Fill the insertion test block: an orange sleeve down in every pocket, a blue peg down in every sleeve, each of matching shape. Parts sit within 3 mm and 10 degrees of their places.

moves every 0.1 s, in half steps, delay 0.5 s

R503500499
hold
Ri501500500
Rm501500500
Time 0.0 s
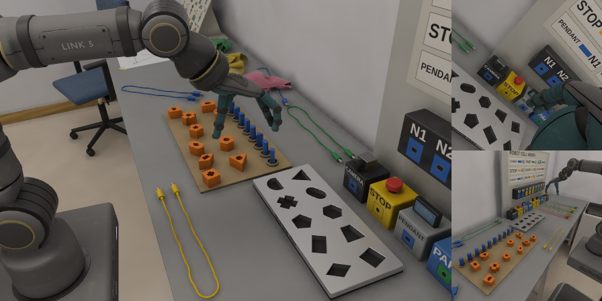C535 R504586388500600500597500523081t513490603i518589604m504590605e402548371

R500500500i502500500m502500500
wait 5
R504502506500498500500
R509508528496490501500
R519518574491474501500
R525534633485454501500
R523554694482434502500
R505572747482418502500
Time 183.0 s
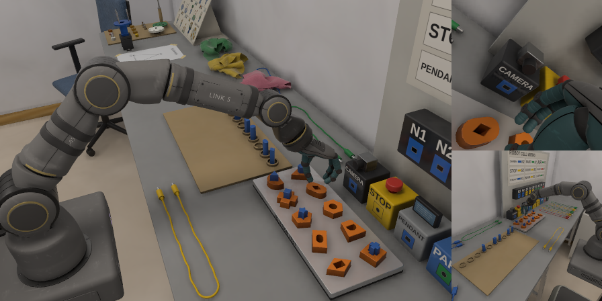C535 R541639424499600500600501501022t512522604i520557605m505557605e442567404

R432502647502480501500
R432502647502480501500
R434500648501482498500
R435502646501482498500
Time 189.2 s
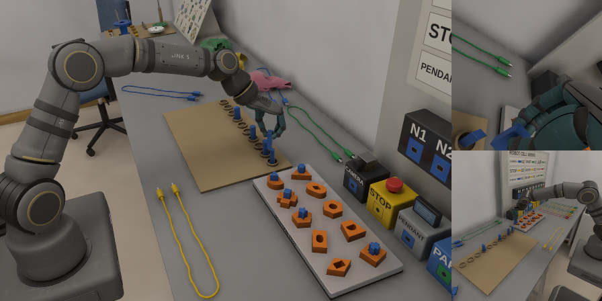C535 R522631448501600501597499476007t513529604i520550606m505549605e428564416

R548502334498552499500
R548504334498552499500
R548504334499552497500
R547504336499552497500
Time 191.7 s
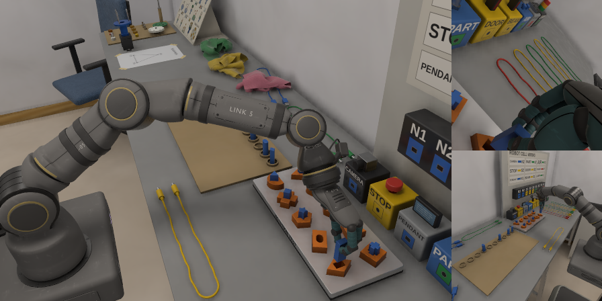C535 R545636368502600498541498409007t512529604i520549606m505549605e453578401

R500512500501498494500
R501512498
R501512498501500498500
R500514500
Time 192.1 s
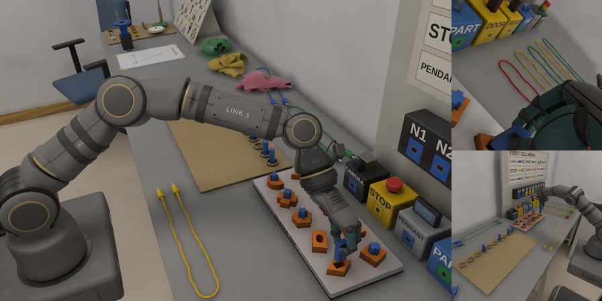C535 R545638368508600500542497409007t512529604i520549606m505549605e451576402

R500514500
R500514500
R500498500
R500498500
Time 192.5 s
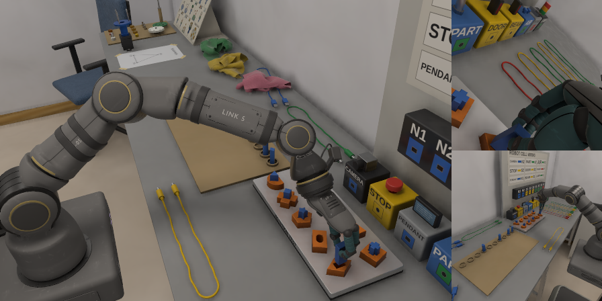C535 R545640368511599501542496410007t512529604i520549606m505549605e451576403

hold
hold
hold
hold
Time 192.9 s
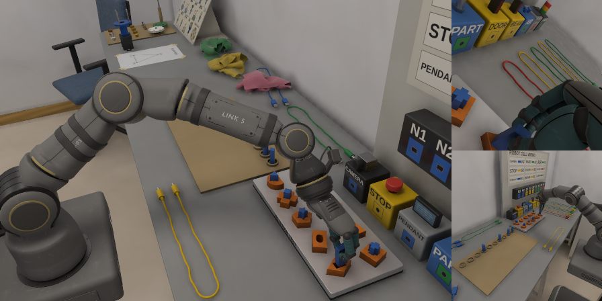C535 R545641368512599501542496409007t512529604i520549606m505549605e451576403

R501492498497502505500
R501484498495506511500
R504482497492512521500
R504484500491514527500
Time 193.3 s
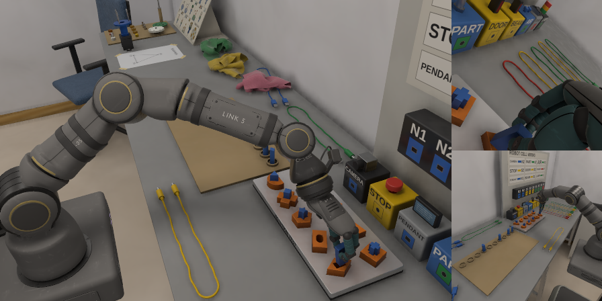C535 R545641368511599501542496409007t512529604i520549606m505549605e451576403

R504490500494512522500
R502496501
hold
R500498500499500502500
hold
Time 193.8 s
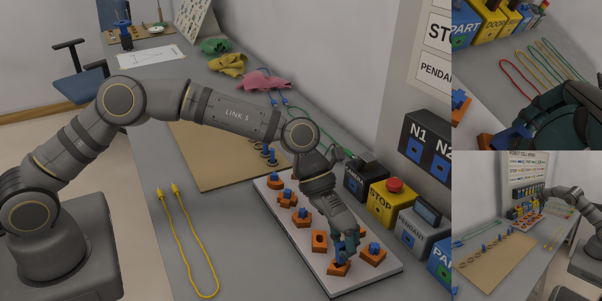C535 R545638368504600498539496408007t512529604i520549606m505549605e454580402

hold
hold
R500502500
R500506500
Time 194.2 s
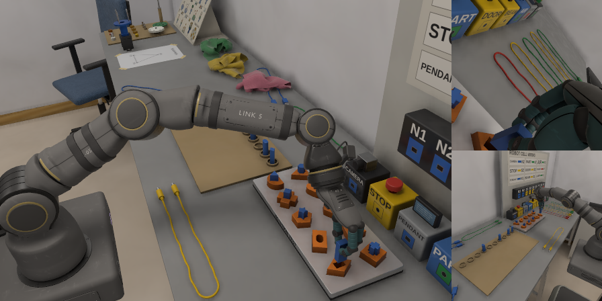C535 R545638368497600496535497406007t512529604i520549606m505549605e457584400

R500510500
R500512500
R500514500t502510497i499494498
R500514500
R498514499
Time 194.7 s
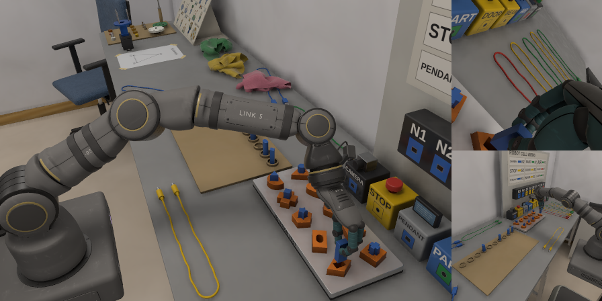C535 R545638368496600495535497407007t512529604i520549606m505549605e457584400

R498512499
R500512500
R500512500
R500514500
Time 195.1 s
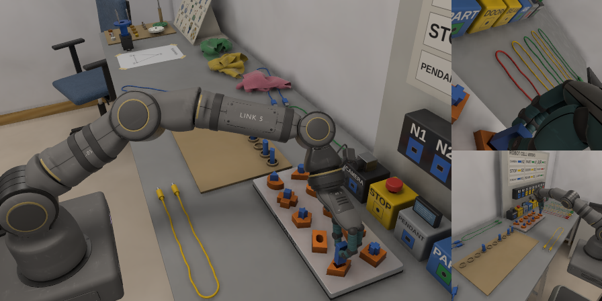C535 R545640368496600495535497407007t512529604i520549606m505549605e457585401

R500514500
R500514500
R500514500
R500514500
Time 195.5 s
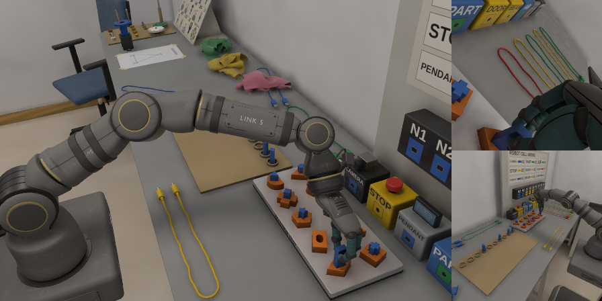C535 R545642368496600495535497407007t512529604i519549606m505549605e457585401

R500512500
R500512500
R500512500
R500510500
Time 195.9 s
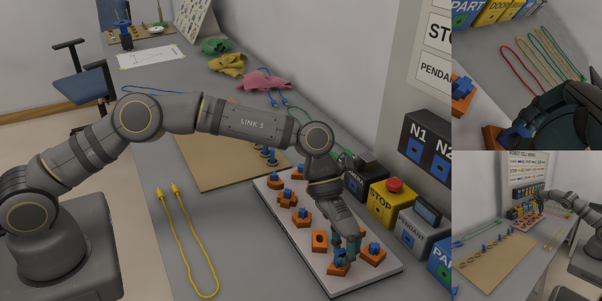C535 R545645368496600495535497407007t512529604i519549606m505549605e457586401

R500506500
hold
hold
hold
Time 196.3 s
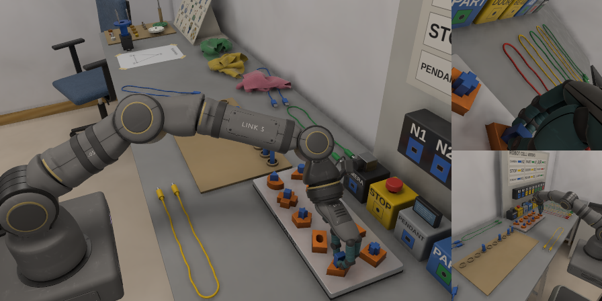C535 R545647368496600495535497407007t512529604i519549606m505549605e458587402

Rt500505499i500497499m500497499
R500498500t499500500i500499500m500499500
R500496500t500499500i500501500m500501500
R500492500t500499500i500502500m500502500
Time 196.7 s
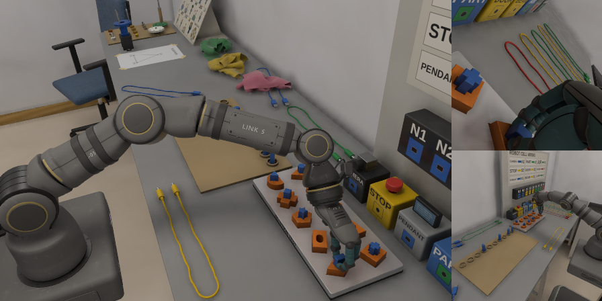C535 R545648368496600495535497407007t512529604i519549606m505549605e458587402

R500476500t500498500i500503500m500503500
R497458505500496500500t500497500i500503500m500503500
R489448537501480498500t501494500i500507500m500507500
R478452576501462498500
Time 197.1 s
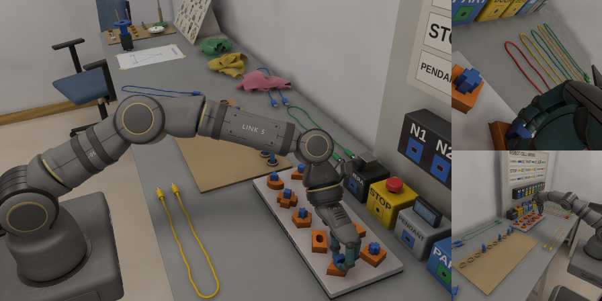C535 R545648368496600495535497407010t512528605i520550606m505550606e458587402

R465468617503442499500
R458484640502430501500i500501500
R454496653502424501500
R453502660502422501500
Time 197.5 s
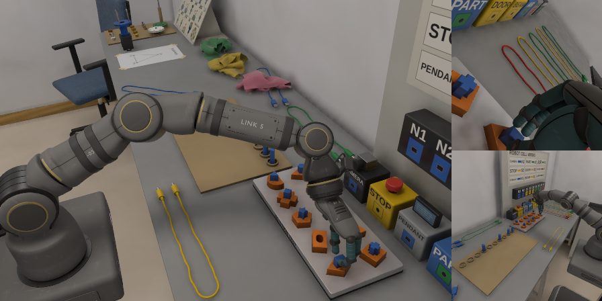C535 R544643370497600495538497408017t512525605i520554606m505554606e456584402

R453502660502422501500
R453502660504422502500
R453502660504422502500
R453502660504420502500
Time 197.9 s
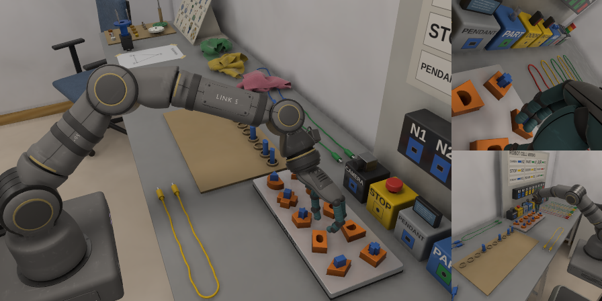C535 R539639391499600495569497427024t513521605i520558606m505558606e443571409

R454502658504420502500
R454502658504420502500
R454502658504422502500
R456502659504422502500
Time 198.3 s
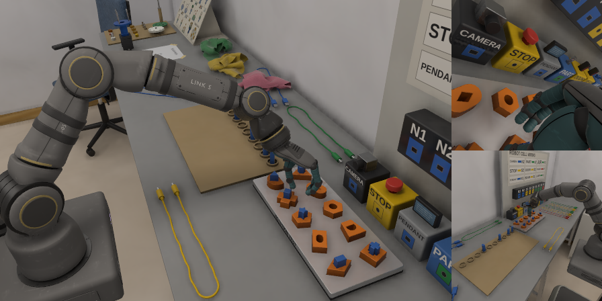C535 R531639418500600496593498465024t513521605i520558606m505558606e434564410

R456502659504422502500
R457502657504420502500
R457500657504422502500
R458500649504424502500
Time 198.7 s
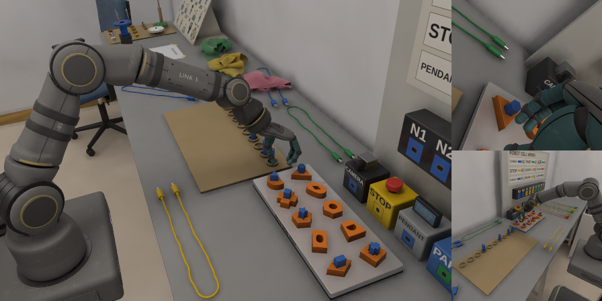C535 R523640444501600498600499510024t513521605i520558606m505558606e431562409

R466500628503436504500
R474500599503450504500
R486500560504470502500
hold
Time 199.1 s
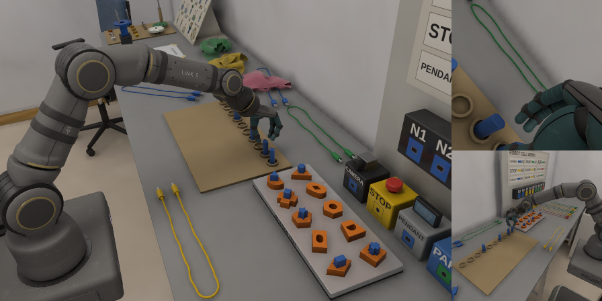C535 R516640471501600498585500553024t513521605i520558606m505558606e436566410

hold
hold
hold
hold
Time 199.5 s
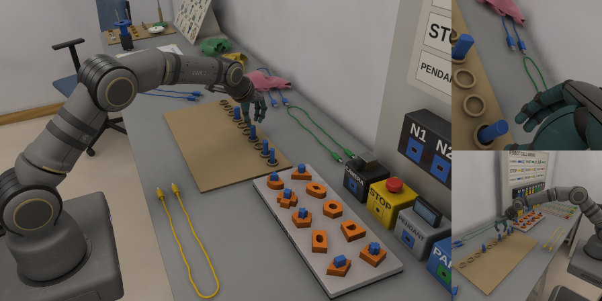C535 R510640489500600499565501576024t513521605i520558606m505558606e443574413

hold
hold
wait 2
R499514497
R500530496
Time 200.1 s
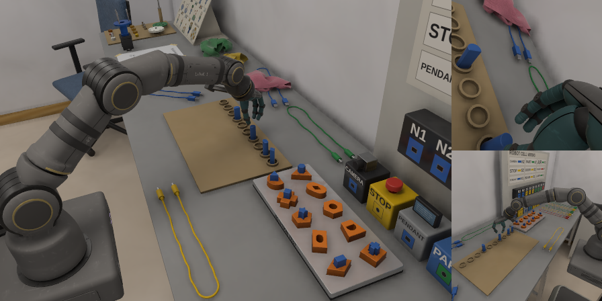C535 R510640491500600500563500578024t513521605i520558606m505558606e443574413

R500540496
R499540497
R499528497
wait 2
R501500498
hold
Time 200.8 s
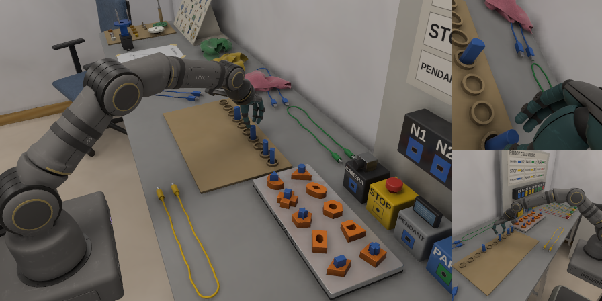C535 R510645490500600500563500578024t513521605i520558606m505558606e444576414

hold
Rt500506500i500493500m500494500
hold
Rt500506500i500493500m500494500
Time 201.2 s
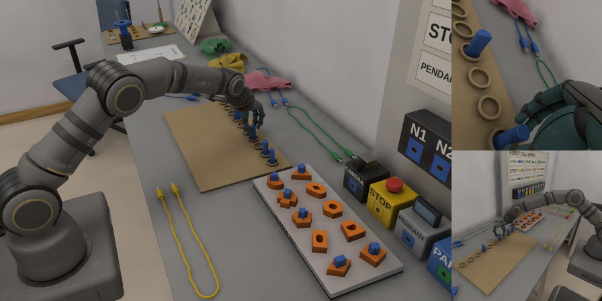C535 R510648490500600500563500578024t513521605i520558606m505558606e445576414

Rt500506499i500493499m500494499
Rt500501499i500498499m500494499
Rt500502499i500497499m500499499
Rt501507498i499496499m500498499
Rt501512497i499495499m500497499
Rt501514496i499494498m500495498
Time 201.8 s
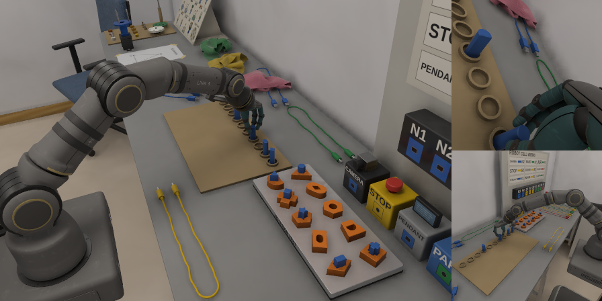C535 R510648490500600500563500578013t513526605i520551606m505552606e445576414

Rt501512497
Ri499493498
hold
hold
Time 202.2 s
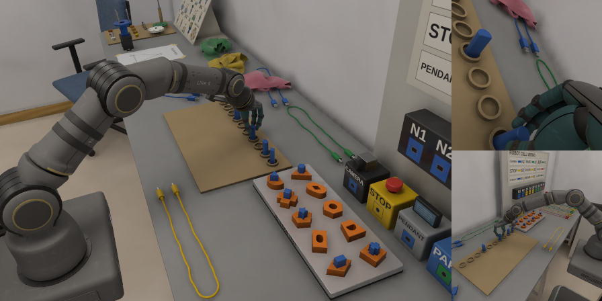C535 R510648490500600500563500578011t513526604i520550606m505551605e445576414

hold
R501470498
R503442495
R510410480500502500500
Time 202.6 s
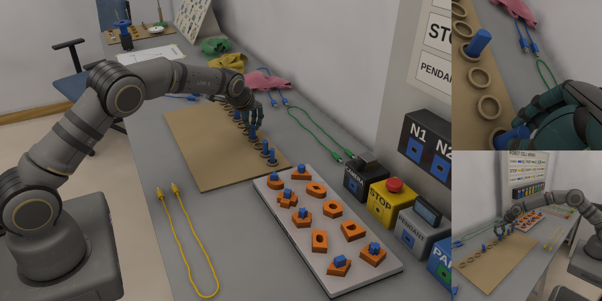C535 R510648490500600500563500578010t513528605i521549606m506551606e445576414

R521398457499508502500
R538422418499514502500
R554458384499520502500
R567488359500524500500
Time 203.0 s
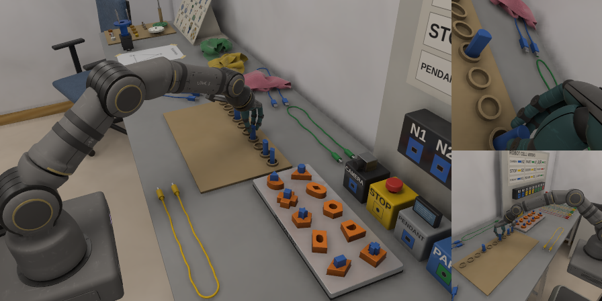C535 R510646490500600500563500578010t513528605i521549606m506551606e444575413

R573498351500526500500
R572502348500528500500
R572504348499528502500
R572504348499528502500
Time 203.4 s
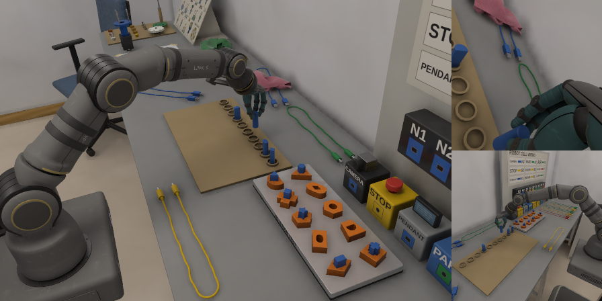C535 R514632482500600500567500574010t513528605i521549606m506551606e442569407

R572504348499526502500
R572506348500526500500
R571506350500528500500
R573504351500528500500
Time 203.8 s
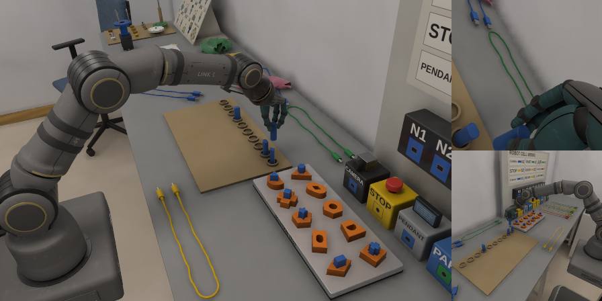C535 R526631458500600500577500564010t513528605i521549606m506551606e443566397

R569506358500526500500
R556516385500520500500
R539526416500514500500
R521524452498508499500t502512496
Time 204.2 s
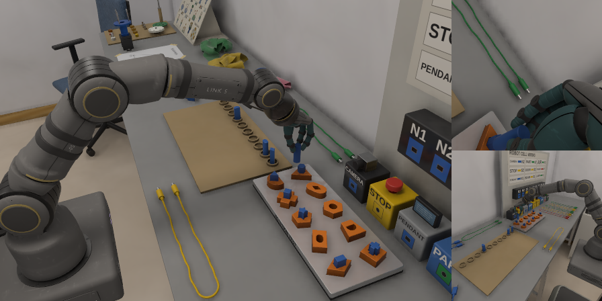C535 R538632433499600500586501551010t513528605i521549606m506551606e446567389

hold
hold
hold
hold
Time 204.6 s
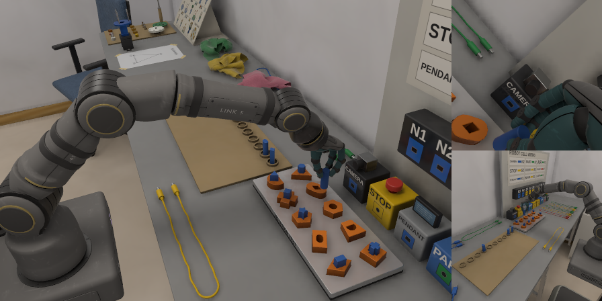C535 R548634411499600501592501539010t513528605i521549606m506551606e451571384

hold
hold
hold
R499498502
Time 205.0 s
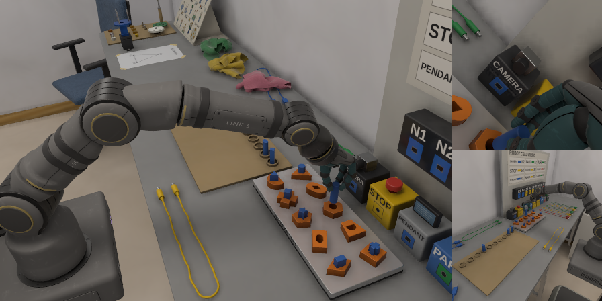C535 R550636407499600500593501536010t513528604i521549606m506551606e452572383

hold
hold
R500500500
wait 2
R500502500
R501506498503502499500
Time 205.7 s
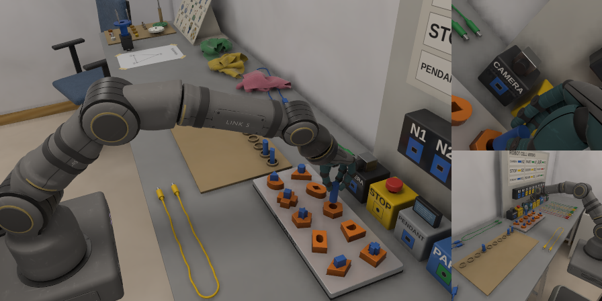C535 R550636407499600500593501536010t513528604i521549606m506551606e452572383

R501510498504502497500
R501512498504502497500
R501512498504500497500t502511497i498493497
R500514500
R501514498501500498500
R500514500
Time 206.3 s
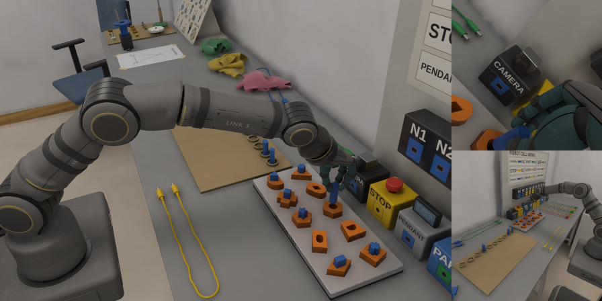C535 R550637407499600501593500536010t513528604i521549606m506551606e452572383

R500512500
R500512500
R500514500
R500514500
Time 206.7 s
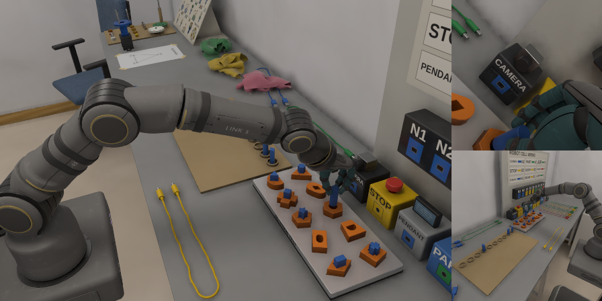C535 R550640407501600502593499536010t514528605i520549605m506551605e452572382

R501514498
R501514498
R500514500
R500514500
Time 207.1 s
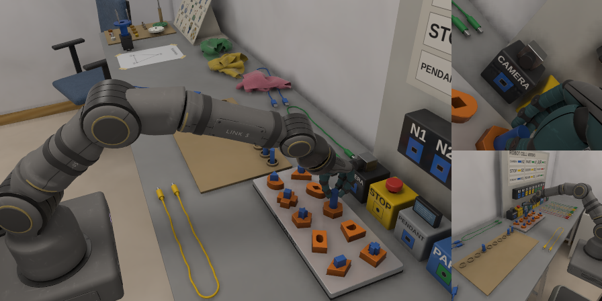C535 R550642407501600502593498536010t514527605i520549605m506550605e452573382

R500512500
R500512500
R500512500
R500514500t500512496
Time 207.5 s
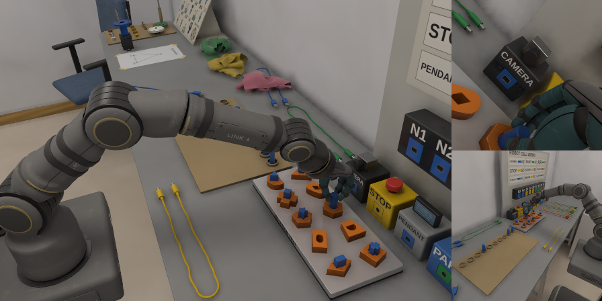C535 R550644407501600502593498536010t514527605i520549605m506550605e453573382

hold
R500506500
hold
hold
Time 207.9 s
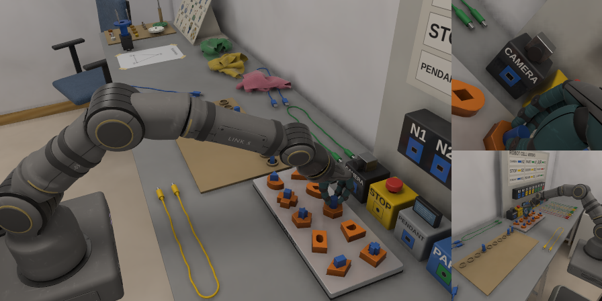C535 R550647407501600502593498536010t514527605i520549605m506550605e454574382

hold
Rt501506498i499497499m500498499
R501498498t500499500i500499500m500499500
Ri500501500m500501500
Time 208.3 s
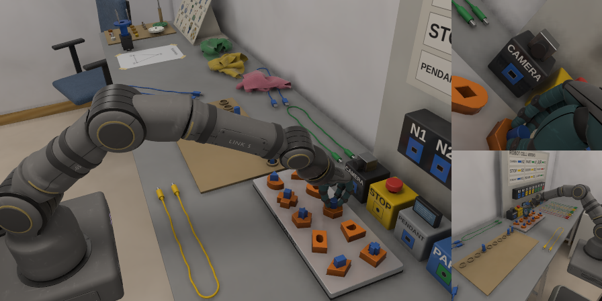C535 R550648407501600502593498536010t513528605i520549605m506551605e454574382

R501494498t500499500i500502500m500502500
R500476500t500499500i500502500m500503500
R497458505t500498500i500503500m500503500
R481448535t500496500i500504500m500504500
R464452569t500497500m500502500
R446468607t500499500
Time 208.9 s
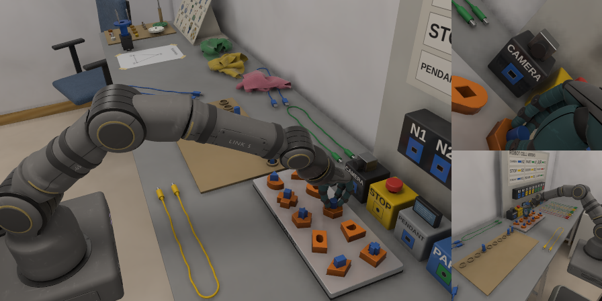C535 R550648407501600502593498536013t513526605i521551606m506552606e454574382

R433486628499502502500
R427498640
R425502644
R424504646497500501500i499500500
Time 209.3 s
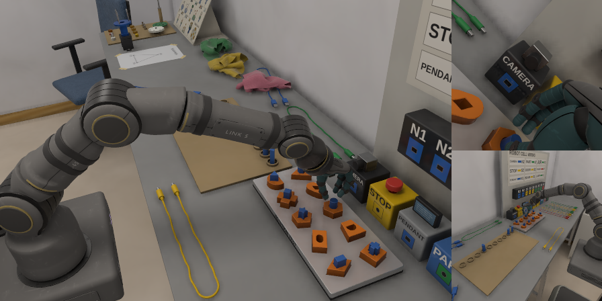C535 R548641412501600502593498536020t513523605i521555606m506556606e451571384

R424504646
R425502644
R429502637
R438502617
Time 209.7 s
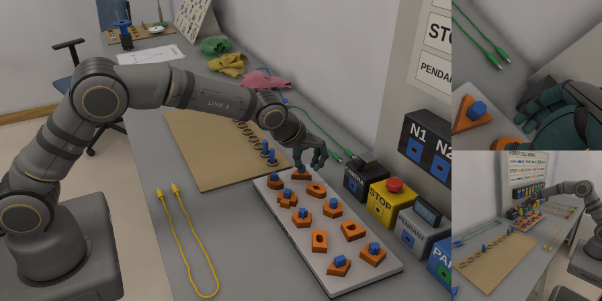C535 R537639434501600502594499535020t513523605i521556606m506556606e444566396

R452502590499502502500
R471502555
R485500526500500500500
hold
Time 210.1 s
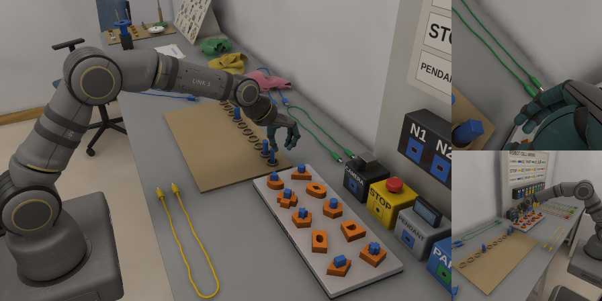C535 R524640458500600501594499535020t513523605i520556606m506556606e437566408

hold
hold
hold
hold
